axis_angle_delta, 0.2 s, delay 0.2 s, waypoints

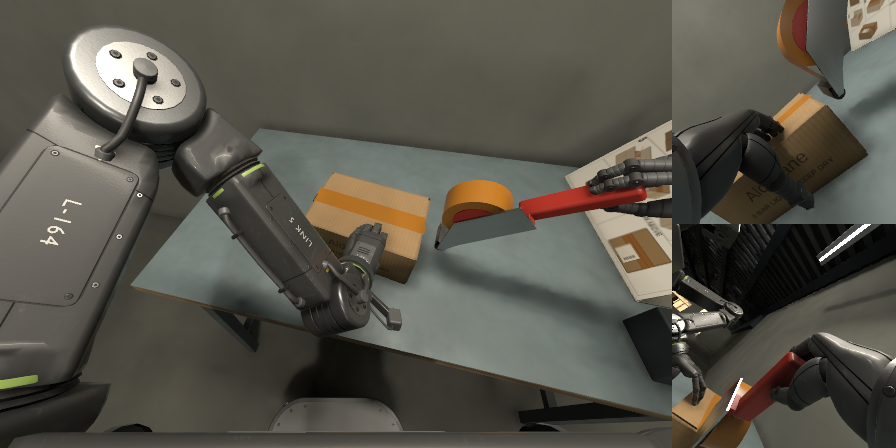R 376 -361 284, 39 78 -48, 17 45 87, 17, tips 10 22 104, 18 51 105, 4 52 105, -9 36 47, -18 35 43. L 401 -79 91, 41 -18 -89, -82 35 -45, 81, tips 13 10 103, 18 -87 105, 3 -90 105, -11 -90 102, -23 -88 85. Base. Head 0 50. Camera 129 -3 517, 64 0 -77, 0 -100 0

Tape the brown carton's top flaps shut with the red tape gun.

right position: 0.0 0.0 0.1; rotation: 0.89 -0.45 0.01 0.7; gripper: 0.2; thumb: 0.8 3.9 -1.9; index: -0.1 -1.9 -0.9; middle: -0.1 -2.1 -1.2; ring: 0.1 -0.1 0.1; little: 0.1 -0.1 0.1
left position: -0.1 0.1 -0.6; rotation: 0.39 0.92 -0.05 1.8; gripper: 7.0; thumb: 0.0 0.0 0.0; index: 0.0 1.1 0.3; middle: 0.0 1.4 0.1; ring: 0.0 -0.1 0.0; little: 0.0 0.0 0.0
base: 0.0 0.0 0.0
